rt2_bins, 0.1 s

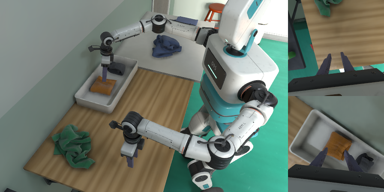R 649 -350 895, 14 -3 -99, -8 -100 2, 70. L 559 256 910, 0 0 -100, -49 -87 0, 40. Base. Camera 623 746 1788, -15 -70 -70, -98 18 3

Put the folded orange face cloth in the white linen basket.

0 126 125 124 128 130 151 134 128 128 128 128 128 128 175 128 128 128
